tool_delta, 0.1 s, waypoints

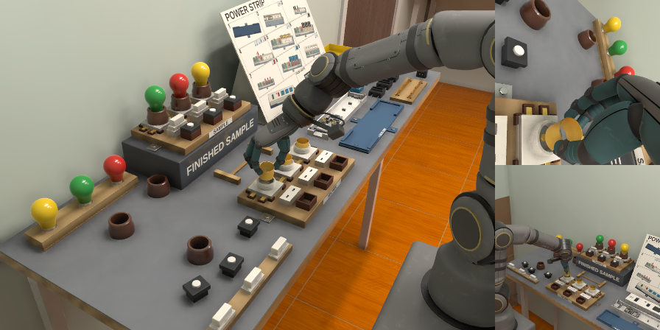R 39 500 766, -4 98 18, -97 0 -23, 22, tips 13 22 104, 20 56 105, 5 57 105. Base. Camera 578, 0 54 84, 100 0 0

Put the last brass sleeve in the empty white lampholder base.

R501500506499502500485t501514496i499493498m500492497 B500500500
